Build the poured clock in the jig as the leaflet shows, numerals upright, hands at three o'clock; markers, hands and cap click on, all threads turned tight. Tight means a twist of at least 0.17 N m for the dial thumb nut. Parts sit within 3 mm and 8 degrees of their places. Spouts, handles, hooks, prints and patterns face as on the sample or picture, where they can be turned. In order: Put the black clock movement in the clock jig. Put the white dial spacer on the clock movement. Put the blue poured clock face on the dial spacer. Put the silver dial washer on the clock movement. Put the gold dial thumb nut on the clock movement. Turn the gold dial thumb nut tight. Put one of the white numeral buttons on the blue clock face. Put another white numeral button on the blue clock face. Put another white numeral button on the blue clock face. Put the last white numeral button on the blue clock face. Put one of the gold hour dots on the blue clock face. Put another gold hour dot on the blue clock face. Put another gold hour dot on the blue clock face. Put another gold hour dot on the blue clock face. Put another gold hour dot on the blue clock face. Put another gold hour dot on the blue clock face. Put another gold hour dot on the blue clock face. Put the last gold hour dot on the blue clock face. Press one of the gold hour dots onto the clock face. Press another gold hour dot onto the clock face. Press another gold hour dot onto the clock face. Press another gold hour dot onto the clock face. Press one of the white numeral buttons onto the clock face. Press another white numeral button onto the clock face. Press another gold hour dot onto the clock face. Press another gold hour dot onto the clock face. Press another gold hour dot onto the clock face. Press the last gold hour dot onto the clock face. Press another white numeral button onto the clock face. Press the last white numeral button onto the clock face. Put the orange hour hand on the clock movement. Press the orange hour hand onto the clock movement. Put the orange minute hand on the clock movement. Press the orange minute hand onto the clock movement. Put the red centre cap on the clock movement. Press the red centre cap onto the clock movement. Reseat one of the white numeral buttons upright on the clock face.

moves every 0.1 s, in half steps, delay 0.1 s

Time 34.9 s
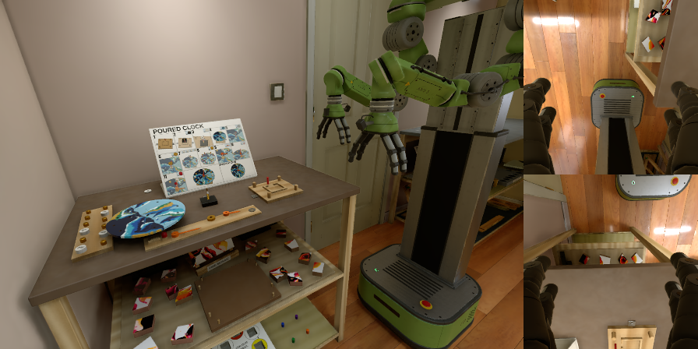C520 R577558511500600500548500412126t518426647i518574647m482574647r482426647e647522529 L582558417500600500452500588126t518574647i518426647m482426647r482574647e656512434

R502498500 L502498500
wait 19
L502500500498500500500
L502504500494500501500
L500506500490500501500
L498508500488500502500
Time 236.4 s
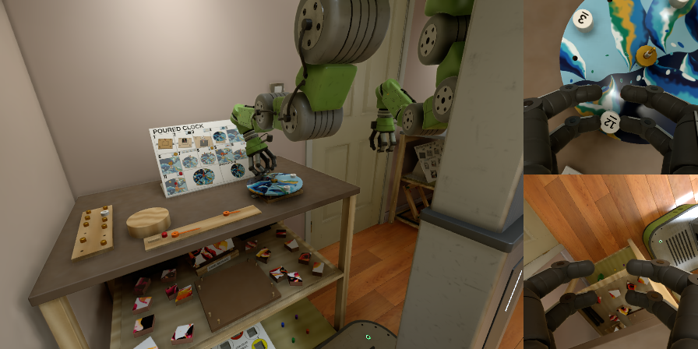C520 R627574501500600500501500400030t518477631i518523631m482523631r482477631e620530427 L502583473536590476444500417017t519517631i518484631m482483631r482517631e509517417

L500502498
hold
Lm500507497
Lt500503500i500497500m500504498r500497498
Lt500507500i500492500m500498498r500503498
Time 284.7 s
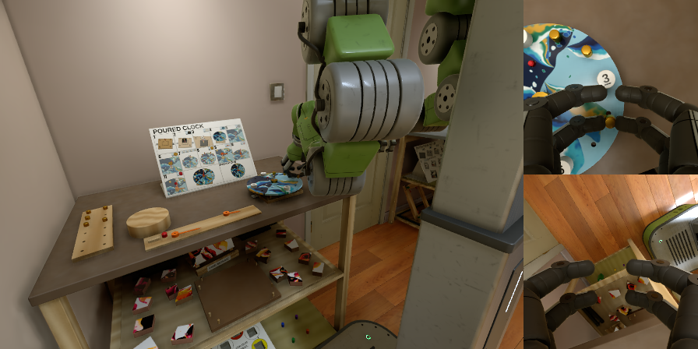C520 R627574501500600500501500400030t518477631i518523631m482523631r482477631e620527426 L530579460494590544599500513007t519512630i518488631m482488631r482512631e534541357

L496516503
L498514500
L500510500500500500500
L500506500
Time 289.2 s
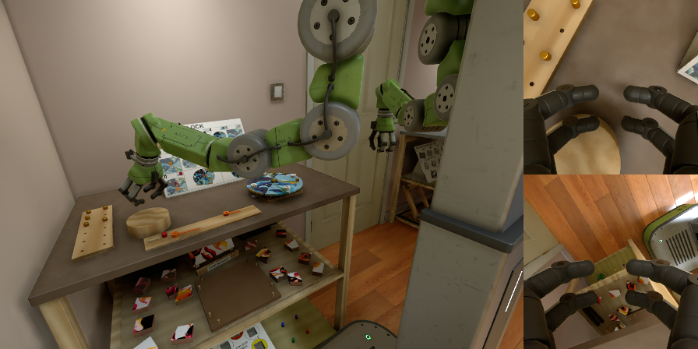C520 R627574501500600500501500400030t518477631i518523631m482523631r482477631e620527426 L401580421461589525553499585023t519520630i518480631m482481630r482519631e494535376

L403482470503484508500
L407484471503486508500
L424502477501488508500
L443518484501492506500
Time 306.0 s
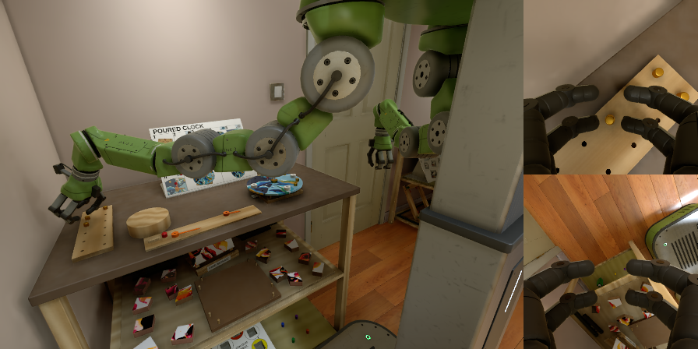C520 R627593501500600500501500400030t518477631i518523631m482523631r482477631e620547426 L358583404448585512522500598023t519520631i518481631m482480631r482519630e465534378

L506516499
L504522499
L502522500
L502518500
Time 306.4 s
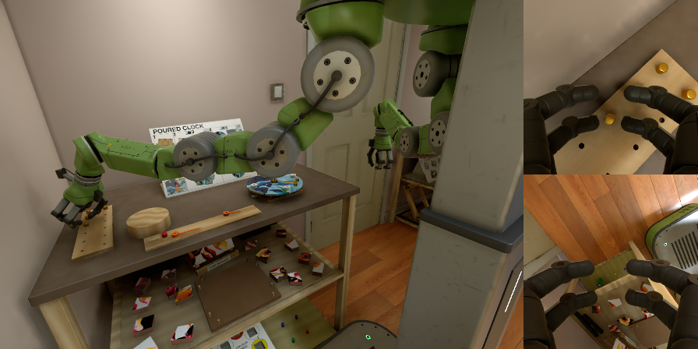C520 R627593501500600500501500400030t518477631i518523631m482523631r482477631e620547426 L358587404448585512522500598023t519520631i518481631m482480631r482519630e466535377

L502516500
L502508500
hold
Lt500496500i500503500m500503500r500498500
Lt500494500i500505500m500505500r500496500
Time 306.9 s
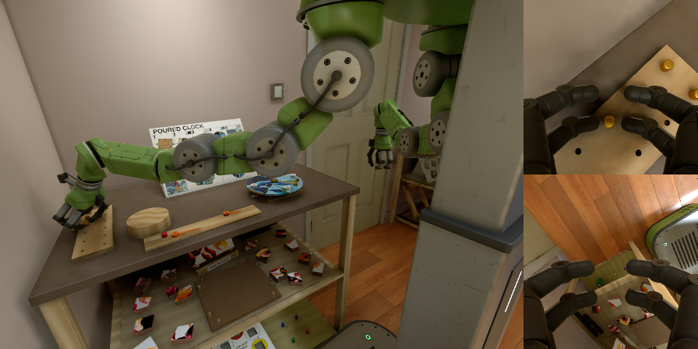C520 R627593501500600500501500400030t518477631i518523631m482523631r482477631e620547426 L358590404448585512522500598023t519520631i518481631m482480630r482519630e465536378

Lr500496500
Lt500496500i500505500m500505500r500496500
Li500504500m500504500r500496500
Lt500500499i500503499m500503499r500497499
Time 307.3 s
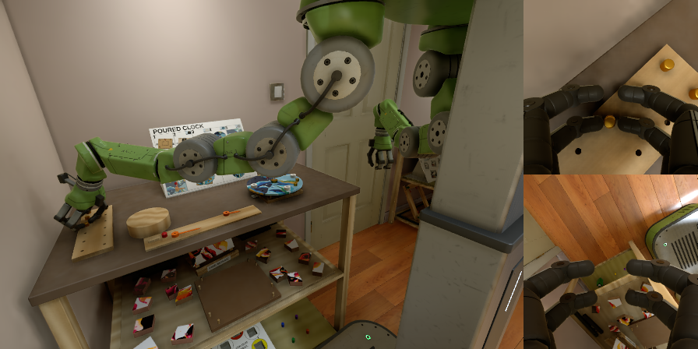C520 R627593501500600500501500400030t518477631i518523631m482523631r482477631e620547426 L358590404448585512522500598013t519514631i518485631m482485630r482516630e465536378

Lt500493495i500513492m500512493r500488493
Lt500487491i500520486m500521486r500480487
Lt500487491i500520486m500522485r500478485
Lt500493496i500511493m500519487r500481488
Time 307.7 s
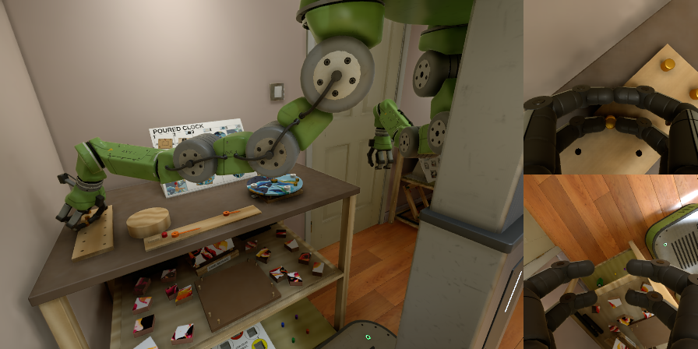C520 R627593501500600500501500400030t518477631i518523631m482523631r482477631e620547426 L358590404448585512522500598000t519507626i518495625m482488629r482512629e466536378

L502494500t500505505i500493505m500500502r500499502
L502484500i500492505
L504470499t500505504
L517460504r500499501
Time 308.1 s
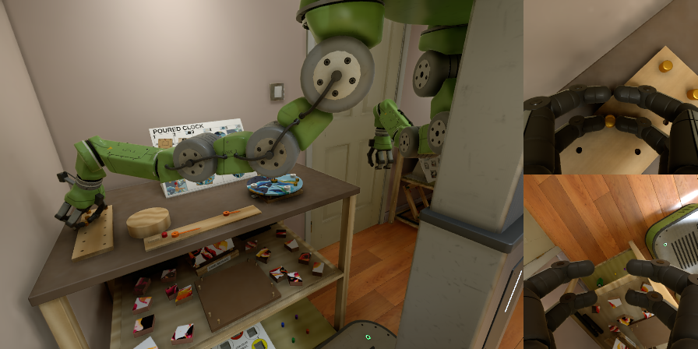C520 R627593501500600500501500400030t518477631i518523631m482523631r482477631e620547426 L358588404448585512522500598005t519511630i518491629m482487631r482513631e466536378

L536456513501498504500m500502500
Re500498502 L566466524501496506500m500502499r500498500e558548508
L592478535501494506500
L603484539501494508500m500503499r500498499
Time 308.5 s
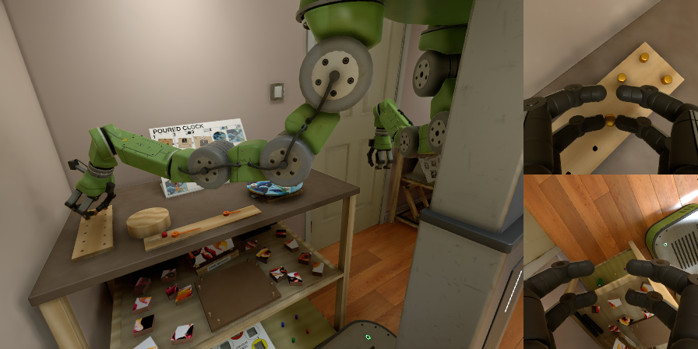C520 R627593501500600500501500400030t518477631i518523631m482523631r482477631e620547426 L368581408446583511520500598009t519512631i518488630m482487632r482513632e473541378

L605486541503496508500m500503499
L603490541m500503498r500498498
L602490543500498500500r500497498
L600492546
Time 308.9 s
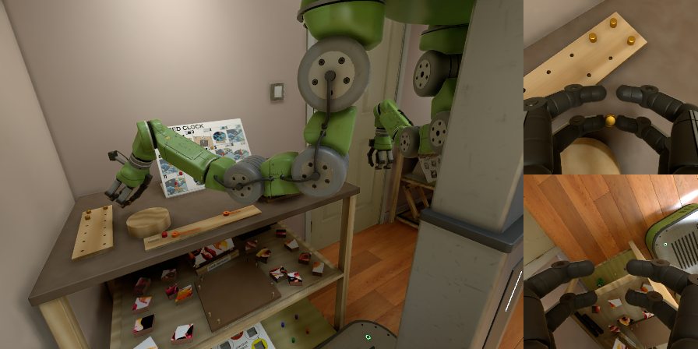C520 R627593501500600500501500400030t518477631i518523631m482523631r482477631e620546426 L390578417441580511517500598009t519512631i518488630m482487631r482513632e491552379

L598494548499502496500m500503498r500497498
L596494550499506494500
Re500498502 L596494550499508492500e540508508
L597496552497508490500r500497498
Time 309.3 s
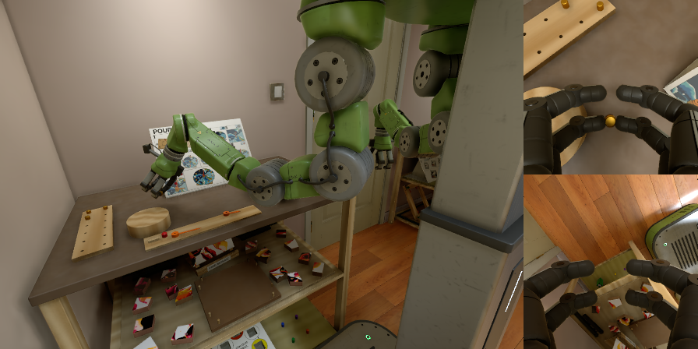C520 R627593501500600500501500400030t518477631i518523631m482523631r482477631e620546426 L411577428443582512520500598009t519512631i518488630m482488631r482513631e504555380

L596498550496508488500
L600496546498510488500
L601496541499512490500r500496498
L604496533499514492500m500504498
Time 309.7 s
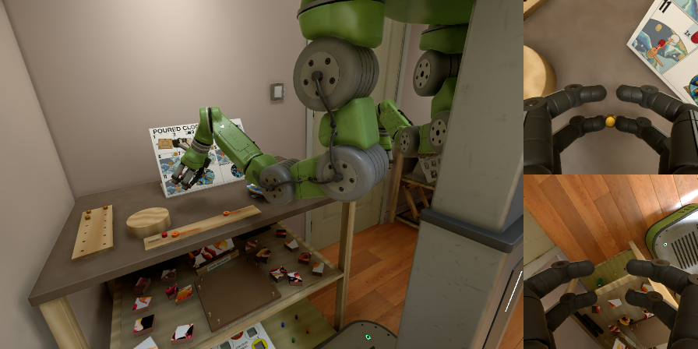C520 R627593501500600500501500400030t518477631i518523631m482523631r482477631e620546426 L432576438450585514526500597009t519512631i518488630m482488631r482512630e512555381

L607498524499516494500
L609498514499518496500
L610498508499520496500
Re500498500 L609498500500520498500e542510459
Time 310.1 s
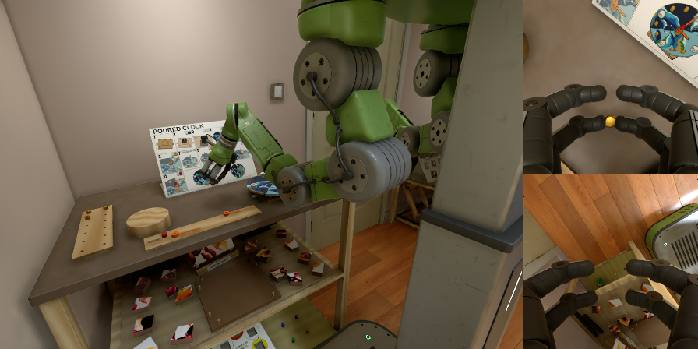C520 R627593501500600500501500400030t518477631i518523631m482523631r482477631e620546426 L455575443454587519538500593009t519512631i518488630m482488631r482512630e522555376

L610498492500522500500e541510449
L609498484500522500500e538506440
L608498480500522500500e533504436
L608498480502524502500e524504434
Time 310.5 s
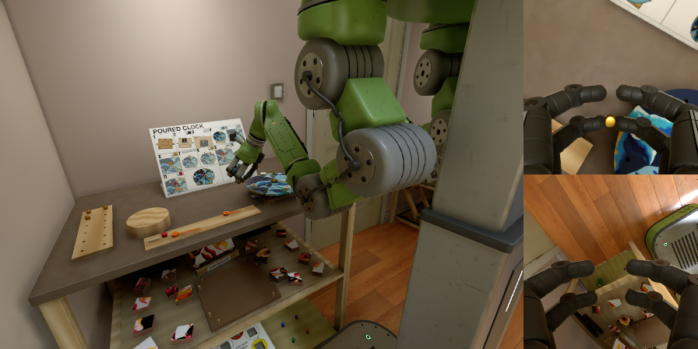C520 R627593501500600500501500400030t518477631i518523631m482523631r482477631e620546426 L479574442456586526552500586009t519512631i518488630m482488631r482512630e532557365

L606500478502524502500r500495499e516502433
L598506479502522500500m500505498e505500439
Re500500500 L582512484502518500500e497508452
Re500498500 L551520488500512500500e494518473
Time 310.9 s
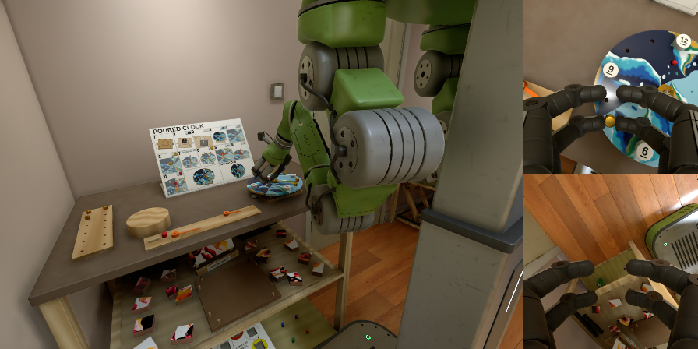C520 R627593501500600500501500400030t518477631i518523631m482523631r482477631e620546426 L501575438460585535565500576009t519512631i518488630m482488631r482512631e535558350

L523526494m500505497e496516486
L508520499
Lr500495497
hold
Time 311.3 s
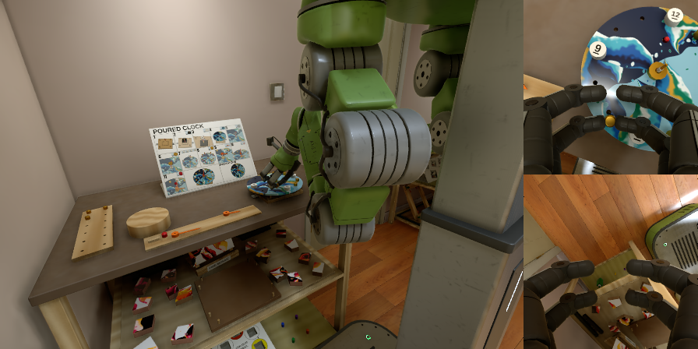C520 R627593501500600500501500400030t518477631i518523631m482523631r482477631e620547426 L506579437461585536568500574009t519512631i518488630m482488631r482512631e534561346

hold
hold
Lm500506497
L498500498
hold
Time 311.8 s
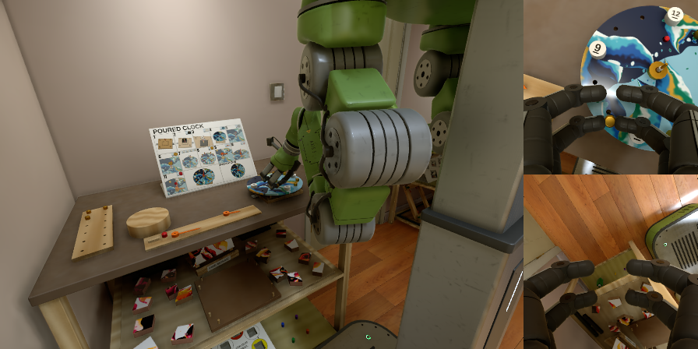C520 R627593501500600500501500400030t518477631i518523631m482523631r482477631e620546426 L506579437461585536568500574009t519512631i518488630m482488631r482512631e534561346

hold
L500500498
Lr500496497
hold
L500500498
L494506501m500506497
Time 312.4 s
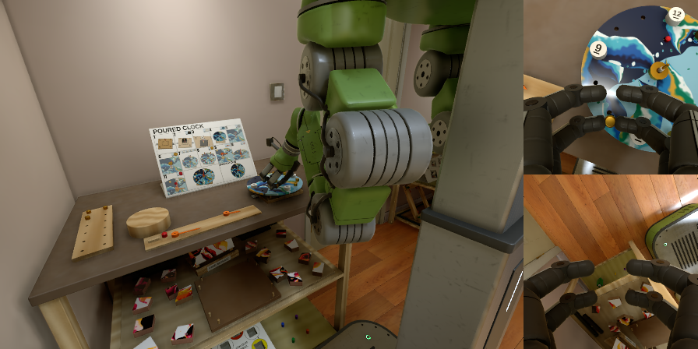C520 R627593501500600500501500400030t518477631i518523631m482523631r482477631e620546426 L505579437461585536568500574009t519512631i518488630m482488631r482512630e535561346

L490512503
L492514503r500495498
L498512500
L500512500
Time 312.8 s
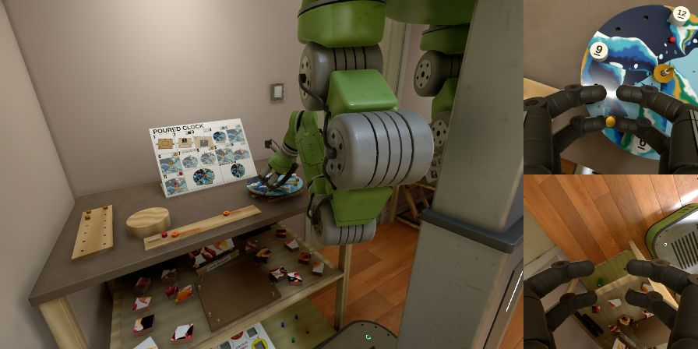C520 R627593501500600500501500400030t518477631i518523631m482523631r482477631e620546426 L504581438461585536568500574009t519512631i518488630m482488630r482512630e535562346

L500510498
L500506498
hold
hold
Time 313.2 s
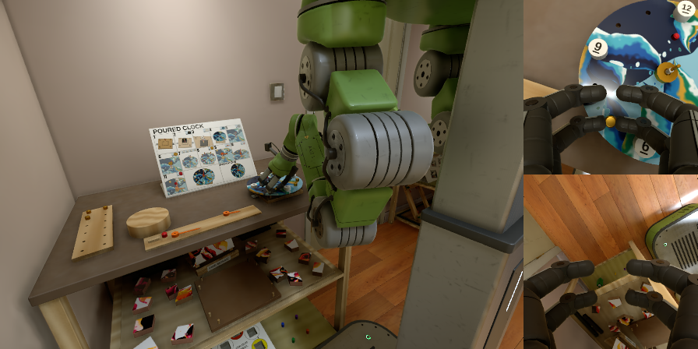C520 R627593501500600500501500400030t518477631i518523631m482523631r482477631e620546426 L504583438461585536568500574009t519512631i518488630m482488630r482512630e535562346

Lr500494498
Lt500505500i500494500m500499498r500501499
Lt500507500i500493500m500496498r500504499
Lm500495498r500505499
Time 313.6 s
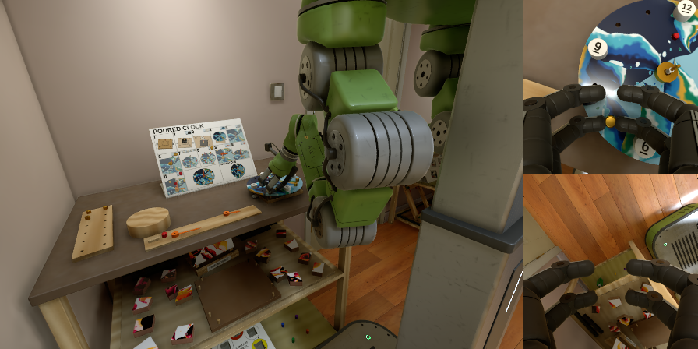C520 R627593501500600500501500400030t518477631i518523631m482523631r482477631e620546426 L504583438461585536568500574013t519515631i518486630m482487630r482513630e535562346

Lm500495499r500506499
Lm500495501r500505500
Lm500497502r500504500
Lr500502501
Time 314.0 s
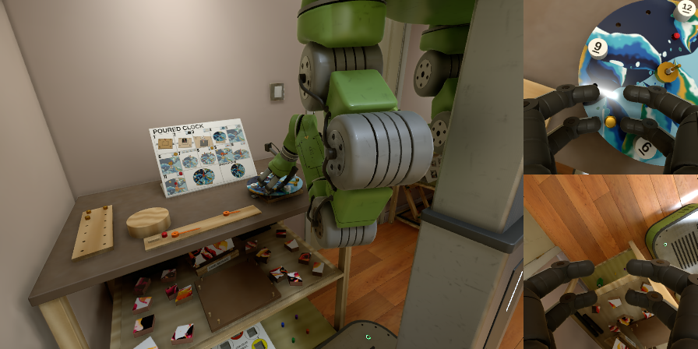C520 R627593501500600500501500400030t518477631i518523631m482523631r482477631e620546426 L504583438461585536568500574023t519519631i518481630m482482629r482519629e535562346

Lr500500501
L500492498
L500480498
L498464498
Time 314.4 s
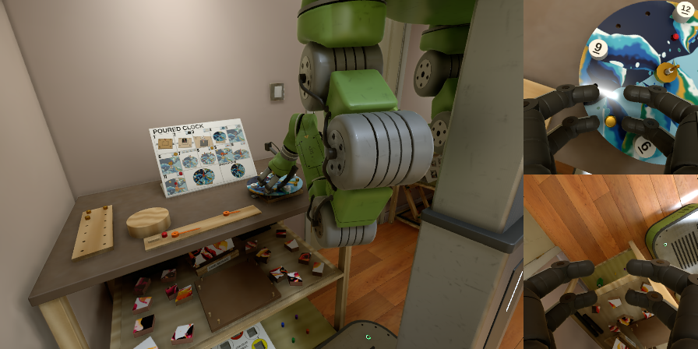C520 R627593501500600500501500400030t518477631i518523631m482523631r482477631e620546426 L504583438461585536568500573023t519520631i518481630m482481630r482520630e535562346

L496448501
L472448504498496498500
L437466511495490495500
L412484517493486491500
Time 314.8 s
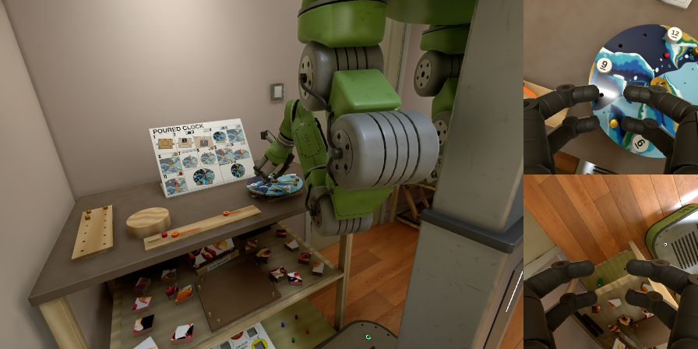C520 R627593501500600500501500400030t518477631i518523631m482523631r482477631e620546426 L500573439461586534566500575023t519520631i518481630m482481630r482520630e535559351

L400492521492484489500e477486578
L396496520493484491500e465486576
L393496518495484491500e456484573
L395498514495484493500
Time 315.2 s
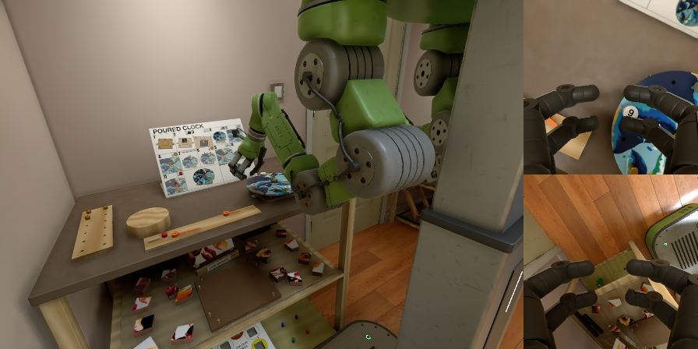C520 R627593501500600500501500400030t518477631i518523631m482523631r482477631e620546426 L478571443465591524557500582023t519520631i518481630m482481630r482520630e530556367

L396502507495484495500
L397506499497484496500
L396508493500484500500
L397510485503484504500
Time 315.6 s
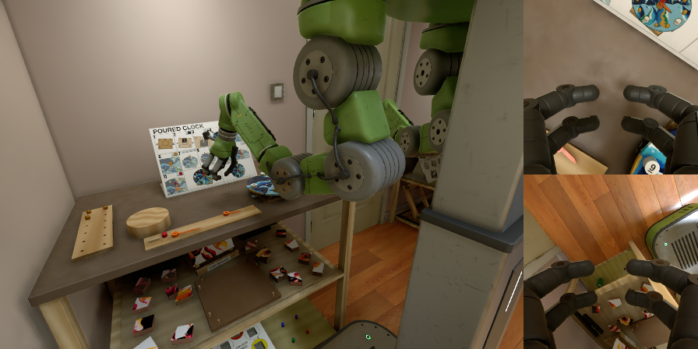C520 R627593501500600500501500400030t518477631i518523631m482523631r482477631e620546426 L455572444467593517547500588023t519520631i518481630m482481630r482520630e519551379

L399514477503484506500
Re500498500 L403518470503484510500e461516508
L406520466506486511500e468520501
Re500500502 L407522461506486513500e469520497
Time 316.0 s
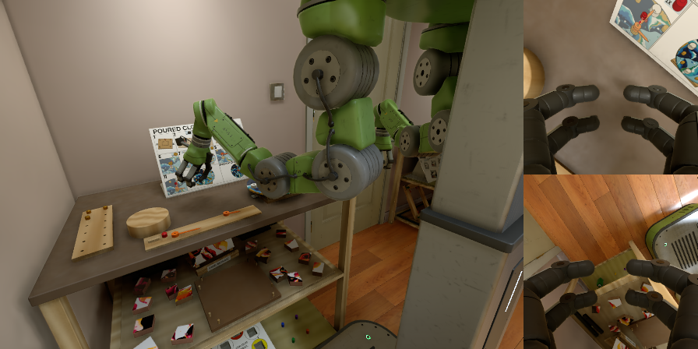C520 R627593501500600500501500400030t518477631i518523631m482523631r482477631e620546426 L433576439462591515536500593023t519520631i518481630m482481630r482520630e509551383

L407522457504486514500
L407520459504486514500
L407518459504486514500
L405516462504488514500
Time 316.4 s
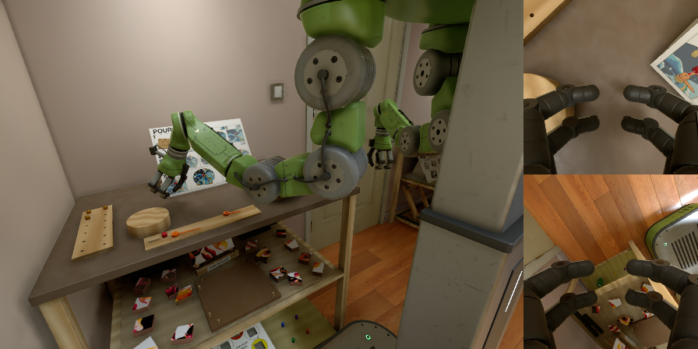C520 R627593501500600500501500400030t518477631i518523631m482523631r482477631e620546426 L413580430454588513527499596023t519520631i518481630m482481630r482520630e502554382

L404510466502492514500
L402506468502494514500
L401500470502496512500
L401496472501498510500
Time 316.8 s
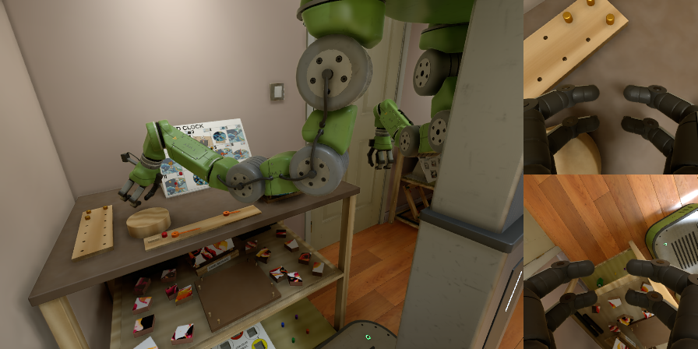C520 R627593501500600500501500400030t518477631i518523631m482523631r482477631e620546426 L394582423447584512521500598023t519520631i518481630m482481630r482520630e492553382

L399490477501500510500
L400488479501500510500
L400486481503502510500
L406488482
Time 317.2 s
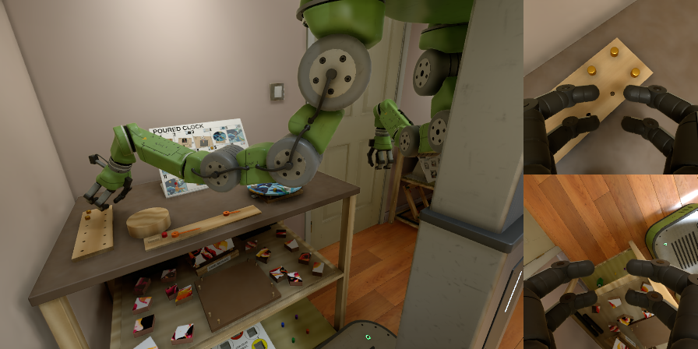C520 R627593501500600500501500400030t518477631i518523631m482523631r482477631e620546426 L369580417442580512520500598023t519520631i518481630m482481630r482520630e478545382

L415492484501502508500
L438500489
L469514497501502504500
L492516499
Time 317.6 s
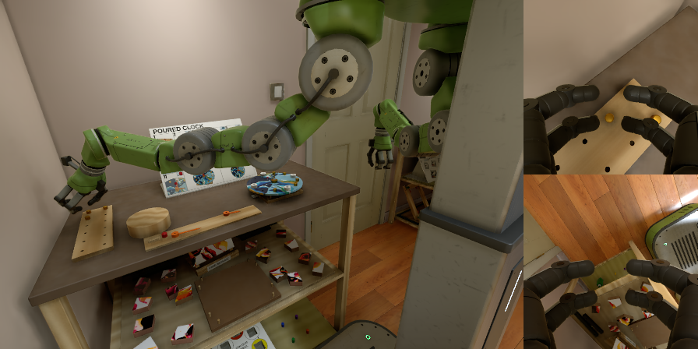C520 R627593501500600500501500400030t518477631i518523631m482523631r482477631e620546426 L352580414439578514521500598023t519520631i518481630m482481630r482520630e465533382

hold
hold
hold
hold
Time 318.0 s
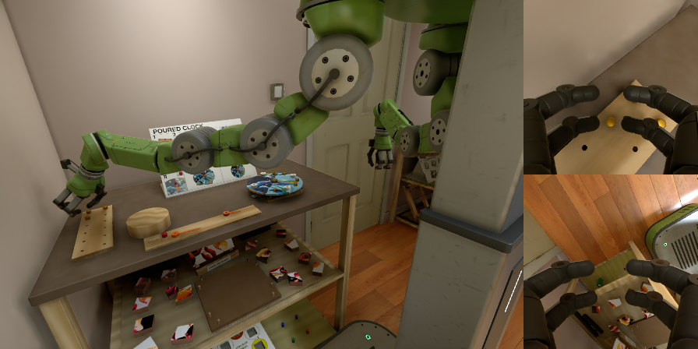C520 R627593501500600500501500400030t518477631i518523631m482523631r482477631e620546426 L352582414439578514522500598023t519520631i518481630m482481630r482520630e464533382

hold
L504498501
L505496503
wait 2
L502498498
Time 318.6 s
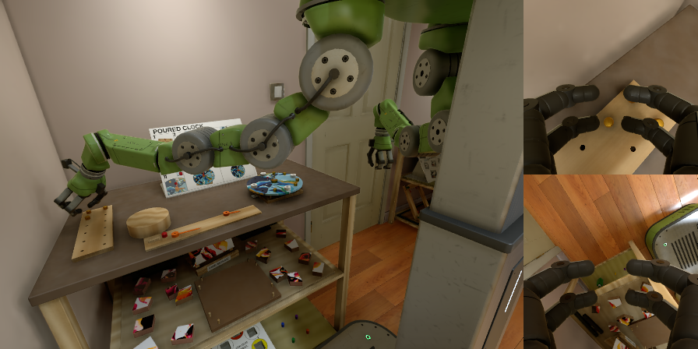C520 R627593501500600500501500400030t518477631i518523631m482523631r482477631e620546426 L352582415439578514522500598023t519520631i518481630m482481630r482520630e464533382

L502500498
L504508497
L504518497
L502524498
L502522498500500502500
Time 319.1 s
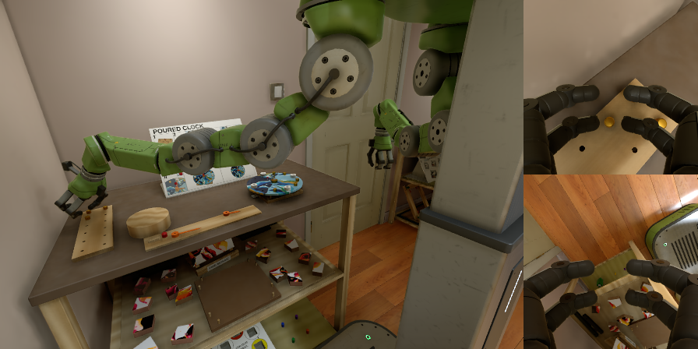C520 R627593501500600500501500400030t518477631i518523631m482523631r482477631e620546426 L352584414439578514522500598023t519520631i518481630m482481630r482520630e464534382

L504520499
L504516499
hold
hold
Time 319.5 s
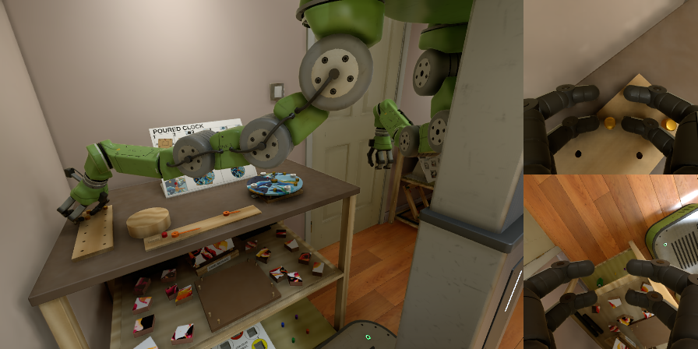C520 R627593501500600500501500400030t518477631i518523631m482523631r482477631e620546426 L352589414438577514522500598023t519520631i518481630m482481630r482520630e464535382

Lt499497500i500503500m500502500r500498500
L502500500t499495500i500505500m500504500r500495500
Lm500505500
Lt500496500i500505500r500496501
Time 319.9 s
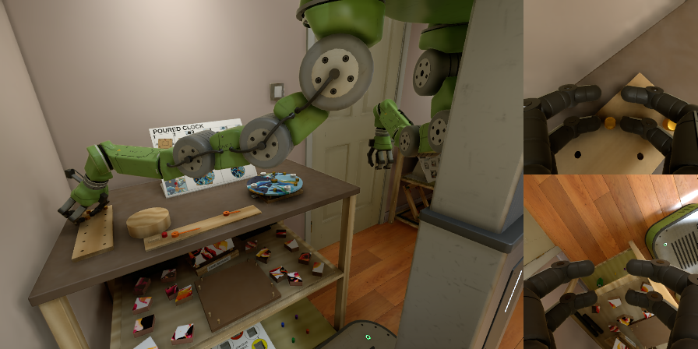C520 R627593501500600500501500400030t518477631i518523631m482523631r482477631e620546426 L352589414438577514522500598016t518516631i518484631m482483630r482517630e464535382

Lt500497500m500504501r500496501
Lt501500500i500501500m500501501r500499501
L502498498t500497497i500508496m500508496r500492496
Lt500491493i500516490m500516490r500484490
